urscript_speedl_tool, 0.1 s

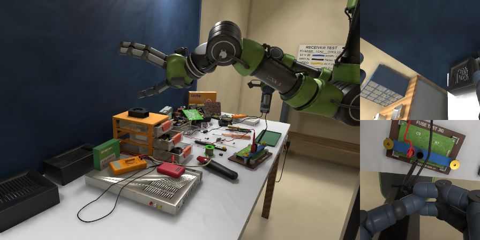R 369 252 943, 0 100 0, 34 0 94, 0, tips 0 -4 128, 12 2 131, -12 1 131. L -115 66 591, -99 9 15, 15 83 53, 126, tips 0 75 145, 12 -74 147, -12 -74 147. Base. Camera 475, 1 30 95, 100 -3 0

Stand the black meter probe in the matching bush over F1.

speedl(in_tool([0.010, 0.004, 0.023, 0.00, 0.00, 0.00]), a=5) # right
rq_move(255) # right
set_thumb([0.000, 0.000, 0.000]) # right
set_index([0.000, 0.000, 0.000]) # right
set_middle([0.000, 0.000, 0.000]) # right
speedl(in_tool([0.000, 0.000, 0.000, 0.00, 0.00, 0.00]), a=5) # left
rq_move(0) # left
set_thumb([0.000, 0.000, 0.000]) # left
set_index([0.000, 0.000, 0.000]) # left
set_middle([0.000, 0.000, 0.000]) # left
set_base([0.000, 0.000, 0.00])
